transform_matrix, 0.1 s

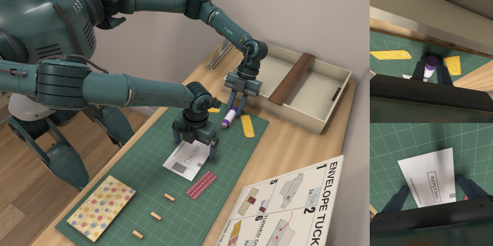R 496 51 20, 0 1 -100, 100 1 0, 110. L 530 259 26, 0 -47 -88, 100 0 0, 24. Base. Camera 727 -378 665, -36 57 -74, 85 53 0
right matrix: -0.009 1.000 0.001 0.496 1.000 0.009 0.006 0.051 0.006 0.001 -1.000 0.020; gripper: 0.110
left matrix: 0.001 1.000 0.001 0.530 0.885 -0.001 -0.466 0.259 -0.466 0.001 -0.885 0.026; gripper: 0.024
base: 0.000 0.000 0.000

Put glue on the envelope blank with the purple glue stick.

right matrix: -0.009 1.000 0.001 0.495 1.000 0.009 0.006 0.049 0.006 0.001 -1.000 0.035
left matrix: 0.013 1.000 0.004 0.531 0.889 -0.010 -0.459 0.262 -0.459 0.010 -0.889 0.037; gripper: 0.000
